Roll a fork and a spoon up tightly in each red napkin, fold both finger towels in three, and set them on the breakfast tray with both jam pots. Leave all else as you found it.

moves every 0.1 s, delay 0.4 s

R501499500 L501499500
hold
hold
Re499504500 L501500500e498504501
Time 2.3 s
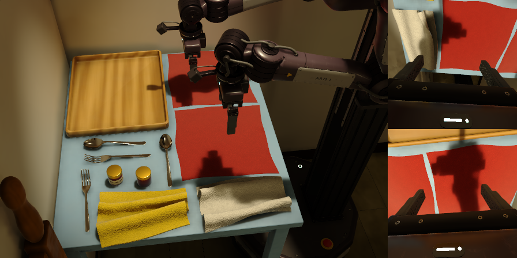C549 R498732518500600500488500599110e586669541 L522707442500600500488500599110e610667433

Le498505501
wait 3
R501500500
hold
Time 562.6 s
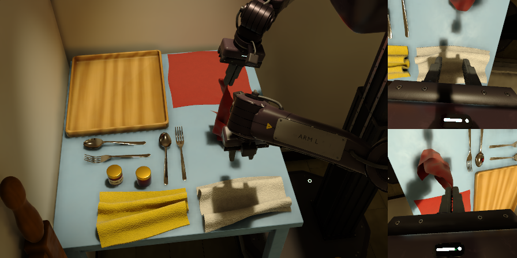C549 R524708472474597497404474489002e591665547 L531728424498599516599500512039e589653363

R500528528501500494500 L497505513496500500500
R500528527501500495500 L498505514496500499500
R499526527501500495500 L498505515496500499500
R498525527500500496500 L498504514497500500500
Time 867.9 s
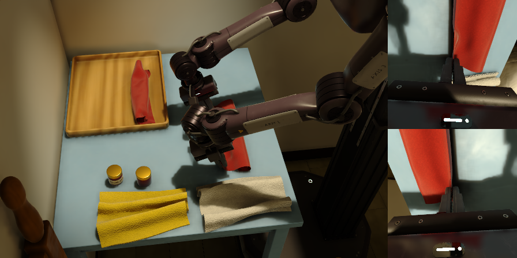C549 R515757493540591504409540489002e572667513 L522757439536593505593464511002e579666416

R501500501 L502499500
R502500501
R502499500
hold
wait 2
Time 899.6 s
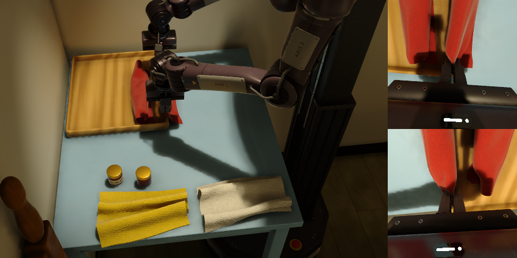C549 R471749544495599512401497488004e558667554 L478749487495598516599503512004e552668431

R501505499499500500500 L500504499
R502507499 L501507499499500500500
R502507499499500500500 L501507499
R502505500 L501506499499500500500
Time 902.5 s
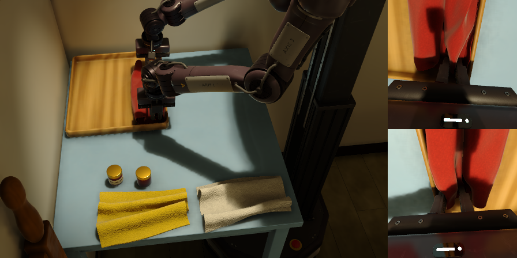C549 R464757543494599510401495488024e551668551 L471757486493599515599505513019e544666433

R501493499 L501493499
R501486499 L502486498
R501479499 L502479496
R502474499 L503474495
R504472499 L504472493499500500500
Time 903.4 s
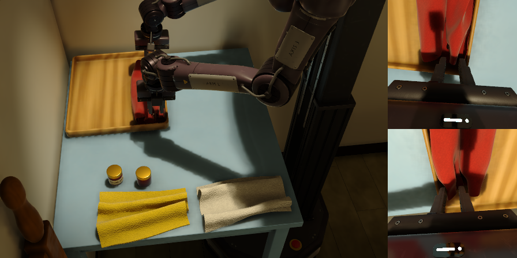C549 R465747543493599510401495488024e554668552 L471747484493599515599505513024e548668431

R509485497 L506485492497500499500
R505492498 L504492496498500499500
hold
hold
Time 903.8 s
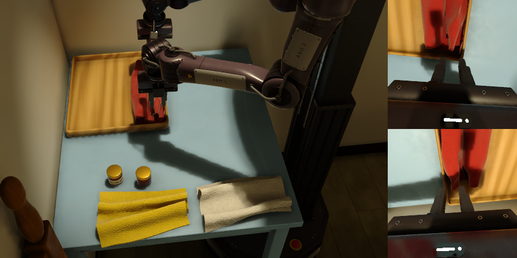C549 R468737542494599510401495488024e559668550 L473736480494599511599505512024e553668430

hold
R504499499500500499504 L498502503500500500507
R507498499500500499510 L496505507500500500521
R509497498 L494507511
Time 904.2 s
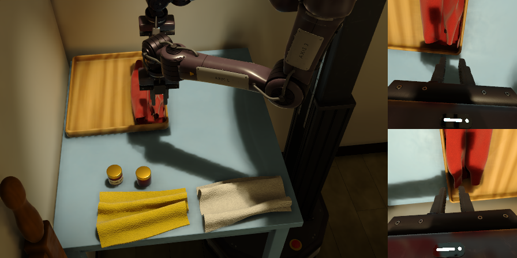C549 R470733541495599510401496488024e562668550 L475733478496600508599503512024e555669431

R511497498499500499517 L492509514500500499535
R513497498 L490510515
R512497498499500499500 L491510515499500499500
R508498499 L495506508
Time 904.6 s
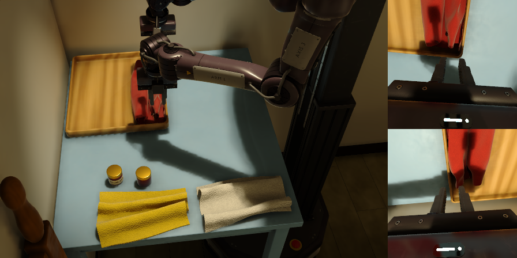C549 R471732541496599510401497488024e562668549 L474734480496600508599503512024e552668431

L499501502
R502498499500500500506 L501500500501500500514e493498497
R506498498500500499500 L498503505
R509497498 L493507510500500500500
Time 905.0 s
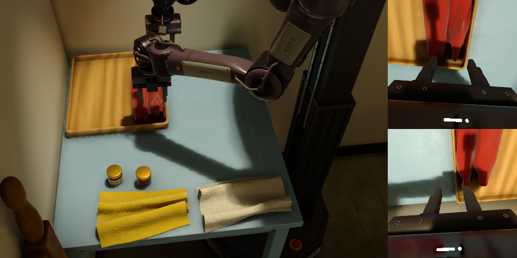C549 R476731540497600508401498488041e566667548 L469739487498600507599501512059e544666435

R507498499 L495505509e480493504
R504499500 L498501503e483494497
Le486495495
R501499498499500500503 L501500499500500499507e486495496
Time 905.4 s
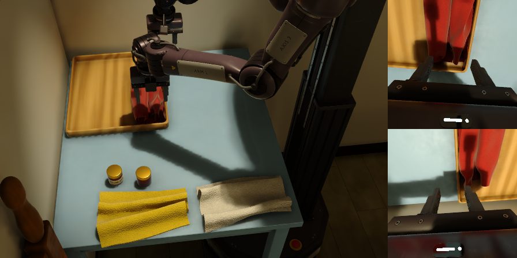C549 R478731540498600508401499488047e567667548 L468740489498600507599501512073e541665435

R503499498 L500502502e487494501
R505498499 L498503505
R505498499500501499500 L498502505
hold
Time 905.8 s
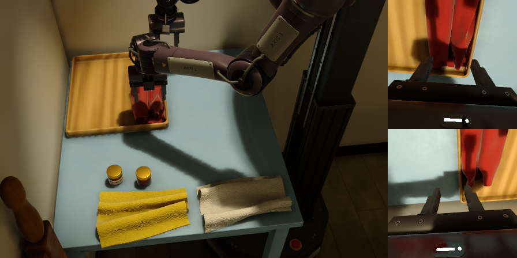C549 R479731540498600508401499488047e569666548 L467741491498600507599501512073e534663434

R501499499500500500500
hold
hold
L501499499
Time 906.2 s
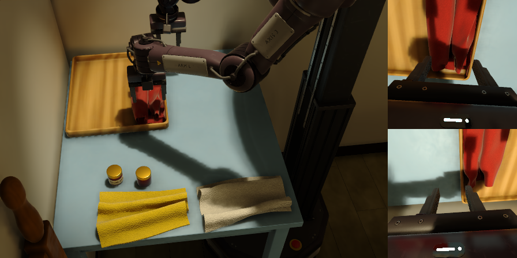C549 R480730540499600507401500488050e570666546 L466743492499600507599500512080e530661436

R502500500
hold
hold
R502500496500500500505 L505494492500500500503
R502501492500500500514 L509489483499500500506
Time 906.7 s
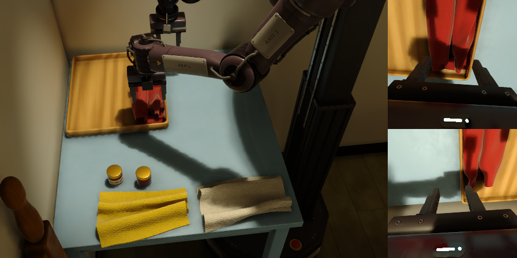C549 R480730539499600507401500488050e570666546 L466743493499600507599500512080e530661436

R504502488499500500500 L515486475498500500500
R505502486498500500523 L518484470498500500511
R505502485 L520488466
R505503484499500500514 L522493465498500499504
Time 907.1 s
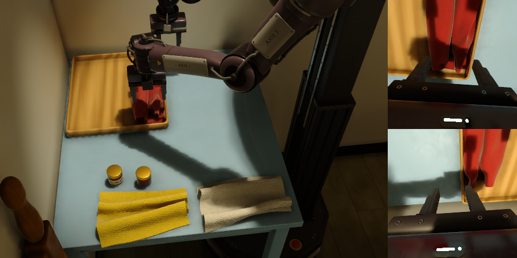C549 R480730539499600507401500488050e570666546 L466742492499600507599500512080e531662435

R505503484499500500500 L522497465
R505503485498500500510 L522500466498500500505
R504503485498500500500 L524502465498500500500
R505503484498500500509 L525503465498500499504
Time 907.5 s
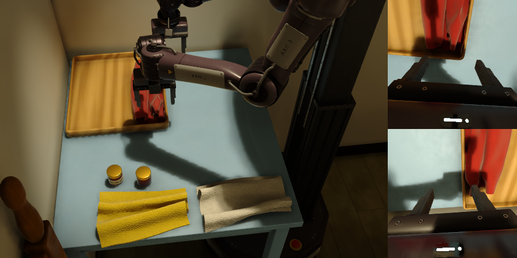C549 R482732535500600505401500489073e571666546 L472736481499600505599501512091e542666428

R505503485 L524505465
R505503486499500500505 L523507468
R503502489499500500500 L519507474499500500500
R503502492499500500500 L514506481
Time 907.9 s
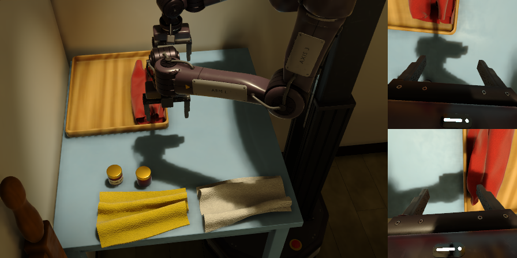C549 R483733528500600503401500489093e571666546 L481735466499600502599501512100e555669422

R502501496 L508503490
R501500499 L503500497500500500503
hold
hold
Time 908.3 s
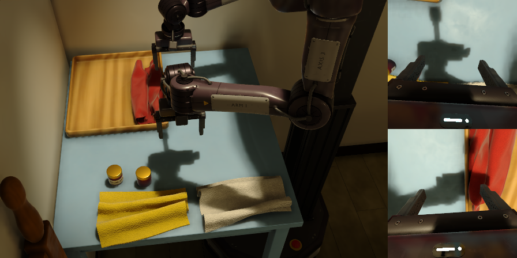C549 R485735521500600501401500489107e571666546 L492738450500600500599500512104e565668414

L501500501
hold
hold
B499500500
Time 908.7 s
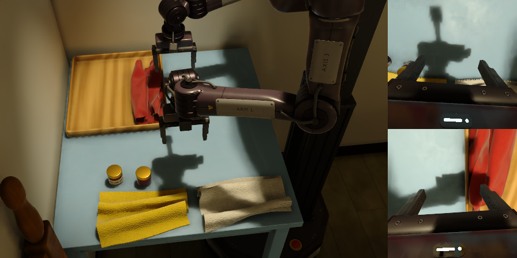C549 R485735520500600501401500489107e571666546 L494739448500600500599500512104e567668411

B491502500
B476505500
B461508500
B453510500
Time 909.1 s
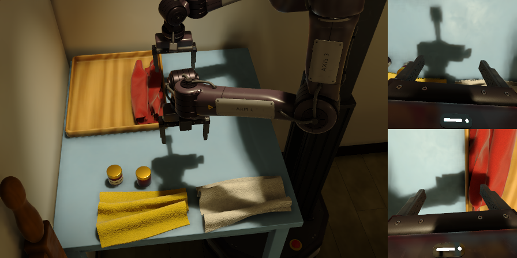C549 R485735520500600500401500489107e571666546 L494739448500600500599500512107e567668411

B454510500
B463508500
B478504500
B492504500
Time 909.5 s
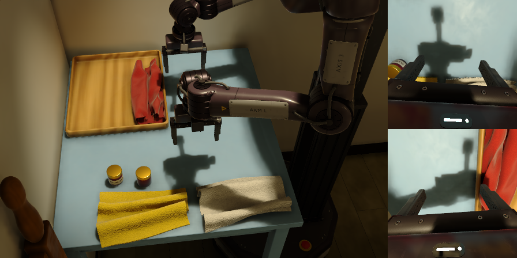C549 R497735519500600500401500489107e581666546 L505739447500600500599500512107e577667410

B494513500
B487526500
B480535500
B479536500
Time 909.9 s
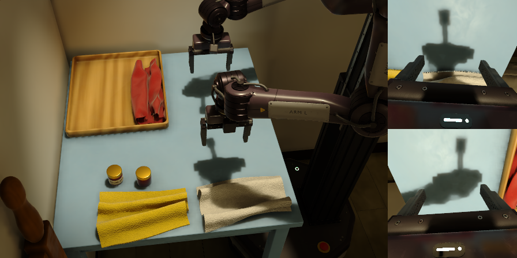C549 R514734517499600501401499489107e597666544 L522738445499600500599501512107e592668409

B482530500
B490516500
hold
hold
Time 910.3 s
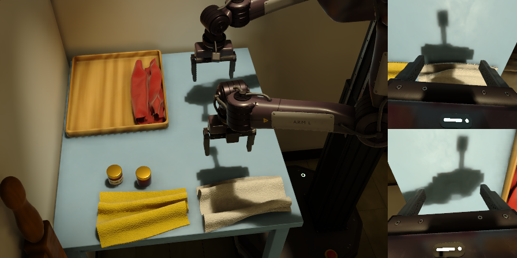C549 R516736509501600500401501489107e603666535 L524739438500600500599500512107e599668400

hold
hold
hold
hold
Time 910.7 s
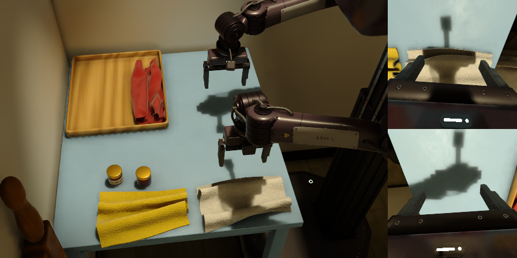C549 R525734500499600501401499489107e609666527 L534739428499600501599501512107e605668393

hold
hold
hold
hold
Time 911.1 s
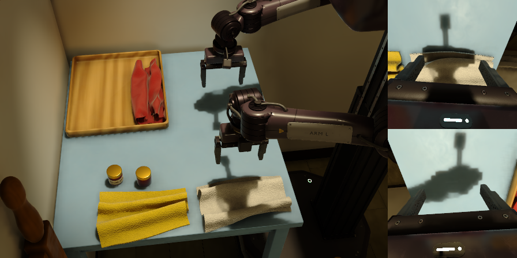C549 R523735501500600500401500489107e609666528 L532739430500600500599500512107e604668393

hold
hold
hold
hold
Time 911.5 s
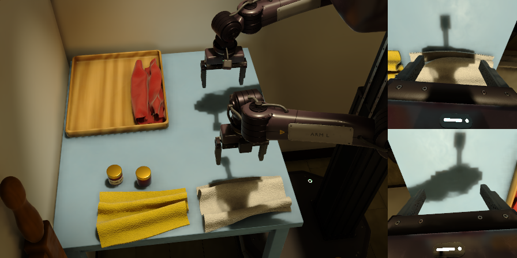C549 R523735501500600501401500489107e608666528 L532739429500600500599500512107e604668393

L501501500
L501507500
L502514499
L502520498
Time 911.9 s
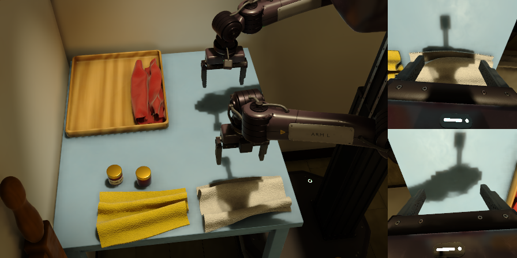C549 R523735501500600500401500489107e609666528 L532739429500600500599500512107e604668393

L502524497
L502523497
L502520498
L501517498
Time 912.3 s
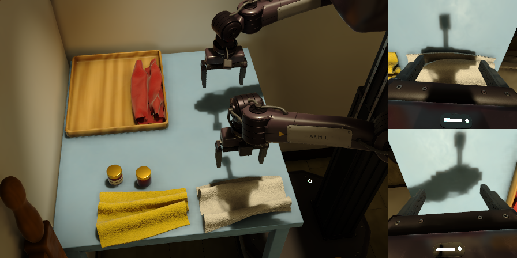C549 R523735501500600500401500489107e609666528 L532743429500600500599500512107e603667390

L501516498500500500500
L501513498
L501510498
L502507499
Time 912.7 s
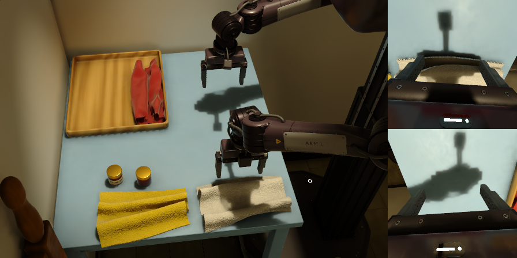C549 R523735501500600500401500489107e609666528 L533753428500600500599500512107e599665385

L501504499500500500497
L501501500500500500508
hold
hold
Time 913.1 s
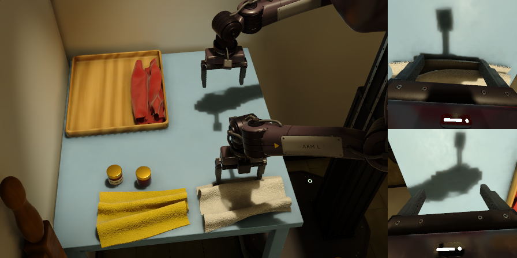C549 R523735501500600500401500489107e609666528 L533759427500600500599500512107e597665384

hold
hold
hold
hold
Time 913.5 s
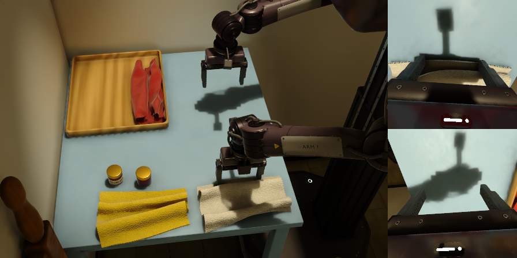C549 R523735501500600500401500489107e609666528 L533759427500600500599500512104e597665384

L501501500500500500503
hold
L502501500500501500497
hold
L501501500500500500500
L501501500500500500508
L501501501
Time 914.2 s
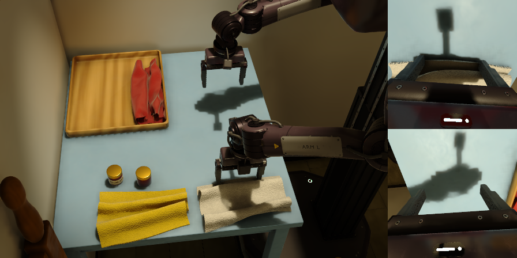C549 R523735501500600500401500489107e609666528 L532759427500600500599500512107e597665384

L501501503
L501501507
L500501512
L500501515
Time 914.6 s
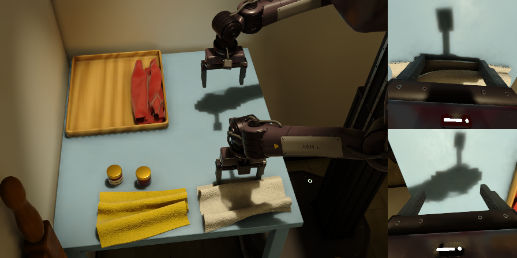C549 R523735501500600500401500489107e609666528 L533759427500600500599500512105e597665384

L499501517
L500501518
L500501517
L499501517
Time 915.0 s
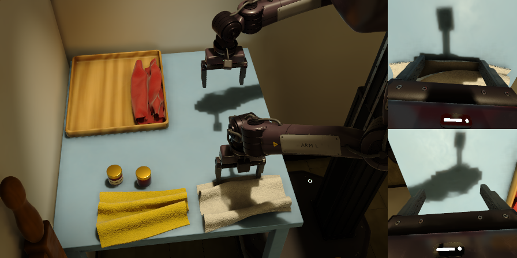C549 R523735501500600501401500489107e609666528 L532759429500600500599500511105e596665385

L499501517
L500501517
L500501517
L500501516
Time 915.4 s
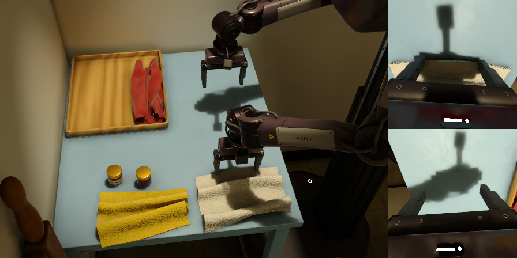C549 R523735501500600500401500489107e609666528 L531759436500600499599500511105e594666389

L500501513
L500501510
hold
hold
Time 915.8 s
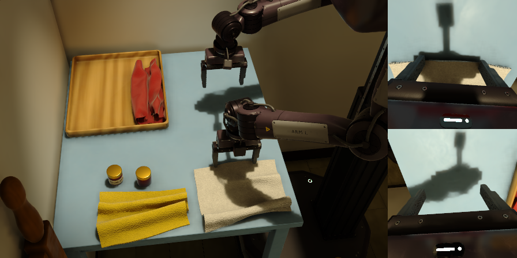C549 R523735501500600500401500489107e609666528 L531759443500600499599500511105e592667392

hold
hold
L502501502
R500499503 L501501505
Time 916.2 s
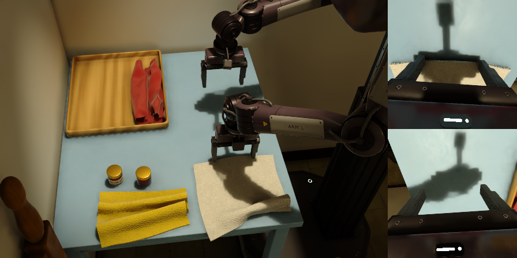C549 R523735501500600500401500489107e609666528 L530759447500600499599500511105e590667395

R500499506 L501501510501500500500
R499498510 L501501514
R498497512 L501501518502500500500
R497497513 L501501520
R497498514 L501501521502500500500
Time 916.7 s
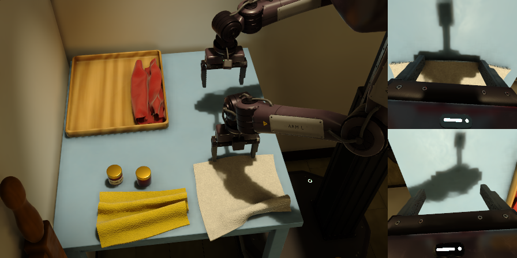C549 R523735502500600501401500489107e609666528 L530759448500600500599500511105e590667395

R497498514 L501501521
R498497513 L501501521502500500500
R498497513 L501500521502500500500
R497497514 L502501521502500500500
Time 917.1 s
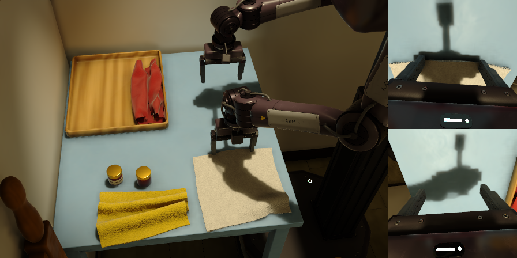C549 R522734507500600500401500489107e609666526 L530759454500600501599500511105e588667399

R497497514 L501501521503500501500
R498497513 L501501521
R498497513 L501501520503500500500
R497497514 L501501521503500500500
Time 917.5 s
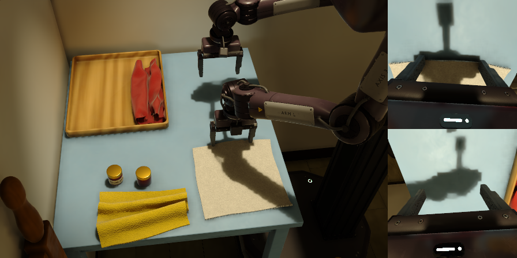C549 R521733513500600500401500489107e609666524 L530759463500600503599500512105e586668404

R498498514 L501500521503500500500
R498498513 L501501521503500500500
R497497513 L501501521503500501500
R497497513 L502500520503500501500
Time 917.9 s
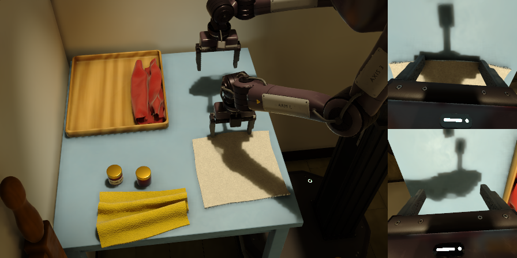C549 R519732518500600500401500489107e608666521 L529759471499600506599500511105e584667408

R498497513 L501500520504500500500
R499497512 L501501519504500500500
R498498509 L501500516
R499498507 L502500512502500500500
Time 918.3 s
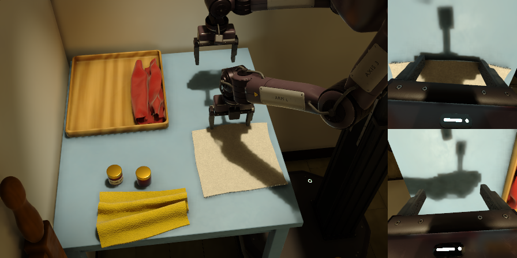C549 R518731525500600500401500489107e607667519 L529759480499599510599500512105e582667413

R500499504500500500500 L502501507
hold
hold
hold
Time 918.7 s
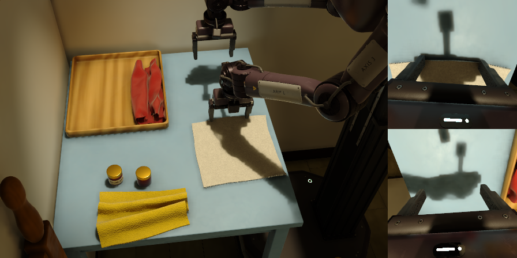C549 R516731530500600500401500489107e605667518 L529759488498599514599500512105e581666418

hold
hold
L504501500
L507501500
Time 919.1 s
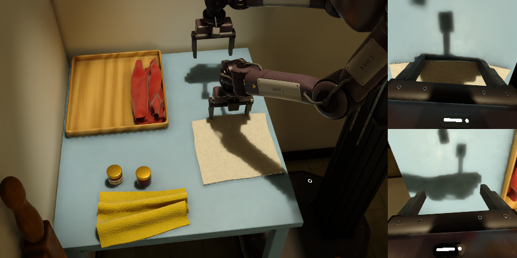C549 R516730531500600500401500489107e604667518 L529759490498599515599500512105e580666419

L511501501500501500500
L513501500
L514501500500501500500
L514501500
R501499499 L514501500500501500500
